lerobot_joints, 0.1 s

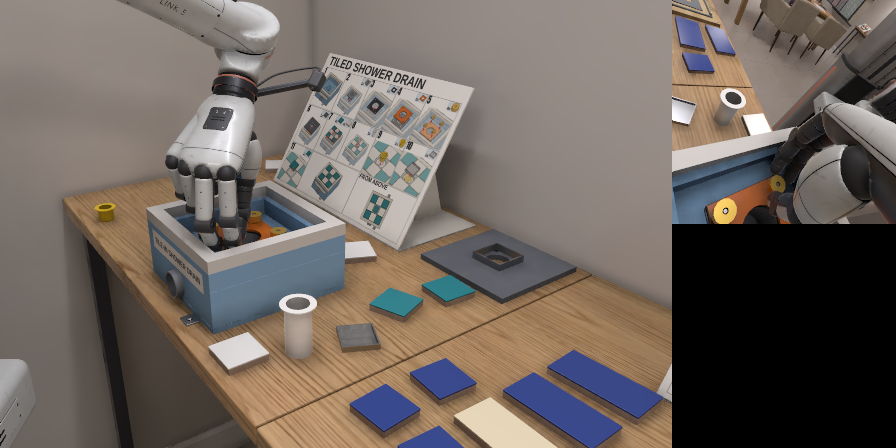R joints 41 23 93 -56 121 117, 348 -348 102, 0 0 -100, -96 29 0, 20, tips 20 46 176, 34 87 178, 9 88 178, -14 61 79, -31 59 73. Torso joints 458. Base. Camera -486 -464 492, 91 -4 -41, -3 -100 1
{"j1.pos": 41.1, "j2.pos": 22.7, "j3.pos": 93.4, "j4.pos": -55.9, "j5.pos": 121.4, "j6.pos": 116.6, "grip.pos": 15, "thumb_x.pos": 20.2, "thumb_y.pos": 46.3, "thumb_z.pos": 176.3, "index_x.pos": 34.0, "index_y.pos": 87.5, "index_z.pos": 177.9, "middle_x.pos": 9.2, "middle_y.pos": 88.1, "middle_z.pos": 178.0, "ring_x.pos": -14.1, "ring_y.pos": 60.8, "ring_z.pos": 79.5, "little_x.pos": -30.8, "little_y.pos": 59.0, "little_z.pos": 72.5, "t1.pos": 457.7, "forward.pos": 0.0, "left.pos": 0.0, "turn_left.pos": 0.0}

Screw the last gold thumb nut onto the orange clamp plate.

{"j1.pos": 41.1, "j2.pos": 22.8, "j3.pos": 93.4, "j4.pos": -55.9, "j5.pos": 121.4, "j6.pos": 116.6, "grip.pos": 18, "thumb_x.pos": 20.5, "thumb_y.pos": 44.8, "thumb_z.pos": 175.9, "index_x.pos": 34.0, "index_y.pos": 88.7, "index_z.pos": 177.9, "middle_x.pos": 9.3, "middle_y.pos": 89.4, "middle_z.pos": 177.6, "ring_x.pos": -14.5, "ring_y.pos": 60.5, "ring_z.pos": 79.7, "little_x.pos": -30.5, "little_y.pos": 58.5, "little_z.pos": 73.6, "t1.pos": 457.7, "forward.pos": 0.1, "left.pos": 0.0, "turn_left.pos": 0.0}
